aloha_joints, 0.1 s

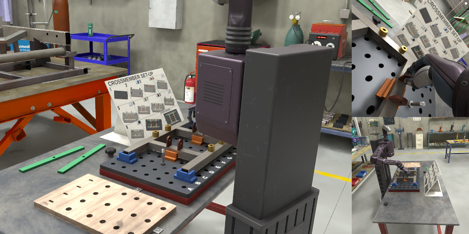R joints 69 78 -92 117 47 -39 44, 457 -282 90, 5 1 -100, 97 24 5, 2, tips 12 31 104, 20 45 105, 5 46 105, -9 36 47, -18 35 42. Torso joints 695. Base. Camera -555 768 588, 70 -65 -31, -67 -74 3
[1.206, 1.362, -1.610, 2.042, 0.823, -0.685, 0.772, 0.02, 0.012, 0.031, 0.104, 0.020, 0.045, 0.105, 0.005, 0.046, 0.105, -0.009, 0.036, 0.047, -0.018, 0.035, 0.042, 0.695, 0.000, 0.000, 0.000]

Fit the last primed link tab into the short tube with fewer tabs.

[1.204, 1.361, -1.612, 2.041, 0.821, -0.685, 0.773, 0.04, 0.012, 0.029, 0.104, 0.020, 0.047, 0.105, 0.005, 0.048, 0.105, -0.009, 0.035, 0.047, -0.018, 0.035, 0.042, 0.694, 0.000, 0.000, 0.000]
